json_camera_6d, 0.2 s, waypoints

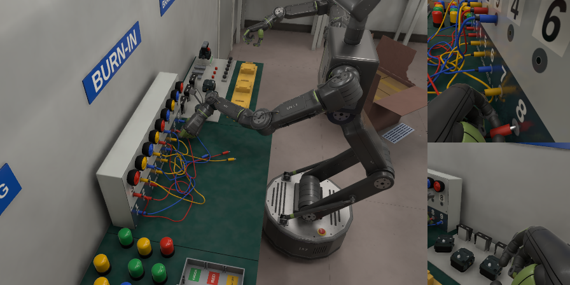R 191 -501 1736, -25 95 17, -95 -21 -24, 10, tips 18 29 106, 18 65 108, 7 43 74, -10 41 66, -21 39 59. L -162 -38 1535, -68 46 57, 19 -65 74, 0, tips 16 -35 106, 19 -55 108, 7 -45 63, -10 -42 56, -22 -42 51. Base. Camera 1030, 1 -74 -67
{"right": {"position": [0.191, -0.501, 1.736], "rotation": [0.192, 0.222, -0.956, -0.949, -0.205, -0.238], "gripper": 0.010, "thumb": [0.018, 0.029, 0.106], "index": [0.018, 0.065, 0.108], "middle": [0.007, 0.043, 0.074], "ring": [-0.010, 0.041, 0.066], "little": [-0.021, 0.039, 0.059]}, "left": {"position": [-0.162, -0.038, 1.535], "rotation": [-0.711, -0.608, -0.354, 0.187, -0.648, 0.738], "gripper": 0.000, "thumb": [0.016, -0.035, 0.106], "index": [0.019, -0.055, 0.108], "middle": [0.007, -0.045, 0.063], "ring": [-0.010, -0.042, 0.056], "little": [-0.022, -0.042, 0.051]}, "base": [0.000, 0.000, 0.000]}

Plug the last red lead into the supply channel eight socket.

{"right": {"position": [0.191, -0.501, 1.736], "rotation": [0.191, 0.222, -0.956, -0.950, -0.205, -0.238], "gripper": 0.010, "thumb": [0.018, 0.029, 0.106], "index": [0.017, 0.065, 0.108], "middle": [0.007, 0.043, 0.074], "ring": [-0.010, 0.040, 0.067], "little": [-0.021, 0.039, 0.059]}, "left": {"position": [-0.164, -0.045, 1.532], "rotation": [-0.710, -0.608, -0.355, 0.187, -0.648, 0.738], "gripper": 0.000, "thumb": [0.020, -0.051, 0.097], "index": [0.022, -0.040, 0.098], "middle": [0.007, -0.045, 0.063], "ring": [-0.011, -0.042, 0.056], "little": [-0.021, -0.042, 0.051]}, "base": [0.000, 0.000, 0.000]}
